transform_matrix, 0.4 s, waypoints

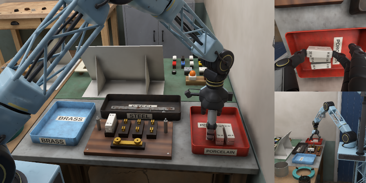R 580 -524 41, 0 0 -100, 100 -5 0, 77, tips 0 -54 176, 30 98 175, 0 47 178, -30 98 175. Camera -278 -450 686, 84 20 -50, 20 -98 -6
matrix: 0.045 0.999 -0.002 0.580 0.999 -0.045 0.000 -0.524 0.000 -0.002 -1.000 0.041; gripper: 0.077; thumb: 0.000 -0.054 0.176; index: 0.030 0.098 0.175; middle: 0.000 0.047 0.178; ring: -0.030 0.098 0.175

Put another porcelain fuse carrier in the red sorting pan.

matrix: 0.045 0.999 0.000 0.579 0.999 -0.045 -0.002 -0.523 -0.002 0.001 -1.000 0.022; gripper: 0.062; thumb: 0.000 -0.028 0.172; middle: 0.000 0.008 0.168
